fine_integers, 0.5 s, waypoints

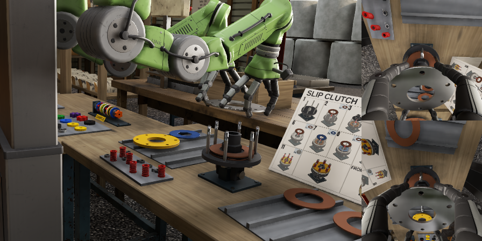R 455 -117 1052, -2 18 -98, -99 -13 -1, 50, tips 20 -33 147, 18 33 147, -18 103 128, -18 -104 128. L 438 13 1053, 4 -18 -98, 99 15 1, 50, tips 20 33 147, 18 -34 147, -18 -102 130, -18 102 130. Base. Camera -260 -939 1250, 50 84 -22, 87 -50 6
45522,-11712,105233,-22659,19836,1970,4998,2038,-3309,14685,1842,3290,14679,-1842,10319,12822,-1842,-10382,12801,43832,1291,105266,19553,22678,-1651,5047,2010,3272,14718,1842,-3375,14704,-1842,-10207,12966,-1842,10213,12960,0,0,0

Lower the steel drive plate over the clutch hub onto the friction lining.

45488,-10971,105372,-22710,19739,2105,3492,1859,-3010,14628,1842,3098,14664,-1842,10318,12818,-1842,-10302,12846,43908,752,105508,19552,22569,-1821,3509,1842,3062,14682,1842,-3062,14700,-1842,-10493,12668,-1842,10495,12666,89,157,6
